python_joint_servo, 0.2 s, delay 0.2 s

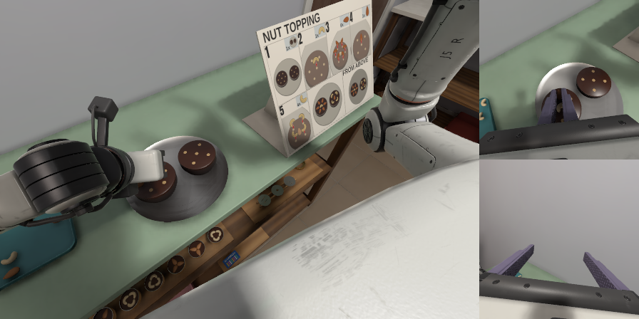R joints 52 34 5 140 -114 87 20, 447 -153 429, 79 61 -7, 61 -79 4, 128. L joints 67 29 -77 125 -143 89 69, 473 25 60, 59 -20 -78, -32 -95 0, 14. Torso joints 304. Camera 137 -33 444, 54 -26 -80, -44 -90 0
right.servo_j([0.914, 0.591, 0.085, 2.440, -1.994, 1.510, 0.357])
right.gripper.move(0.128)
left.servo_j([1.175, 0.498, -1.348, 2.174, -2.488, 1.561, 1.213])
left.gripper.move(0.014)
torso.move(0.304)

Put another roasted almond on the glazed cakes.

left.servo_j([1.173, 0.497, -1.349, 2.173, -2.489, 1.559, 1.212])
left.gripper.move(0.018)
